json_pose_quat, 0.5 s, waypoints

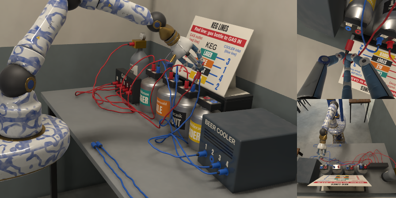R 743 -7 1111, 73 -17 -66, 27 96 5, 3, tips 0 -13 148, 4 4 147, -6 7 146. Base. Camera -122 -1206 1478, 45 83 -33, 89 -46 6
{"arm": {"position": [0.743, -0.007, 1.111], "rotation": [0.408, 0.135, 0.902, -0.032], "gripper": 0.003, "thumb": [0.000, -0.013, 0.148], "index": [0.004, 0.004, 0.147], "middle": [-0.006, 0.007, 0.146]}, "base": [0.000, 0.000, 0.000]}

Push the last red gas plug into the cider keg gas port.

{"arm": {"position": [0.788, 0.003, 1.055], "rotation": [0.516, 0.132, 0.845, -0.049], "gripper": 0.000, "thumb": [0.000, -0.002, 0.143], "index": [-0.007, -0.004, 0.139], "middle": [0.003, -0.001, 0.140]}}
